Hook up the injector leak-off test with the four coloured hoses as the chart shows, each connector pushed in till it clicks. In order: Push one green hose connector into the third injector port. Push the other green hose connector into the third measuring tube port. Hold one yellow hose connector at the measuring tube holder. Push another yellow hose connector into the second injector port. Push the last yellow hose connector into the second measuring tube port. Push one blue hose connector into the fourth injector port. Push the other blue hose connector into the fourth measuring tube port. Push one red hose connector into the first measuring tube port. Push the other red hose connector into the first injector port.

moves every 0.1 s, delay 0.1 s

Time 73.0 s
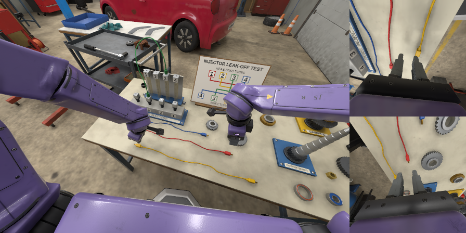C553 R561612305525596491534500594026e608526261 L457634317474595515468506406026e441510278

hold
hold
hold
L499500500
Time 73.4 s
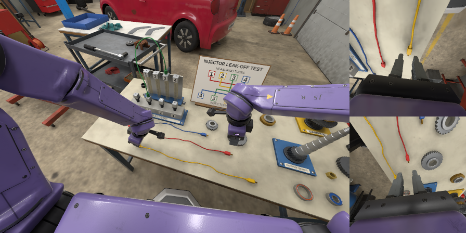C553 R561612305525596491534500594026e608526261 L455635314468594510469500405026e443511279

hold
L500504499500499500500
L500511498
L499519498500498500500
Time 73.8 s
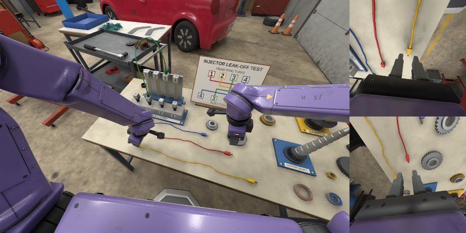C553 R561612305525596491534500594026e608526262 L455636314468594510470500405026e443511280

L500524498
L500524499
L500520499
L500514499e513507507
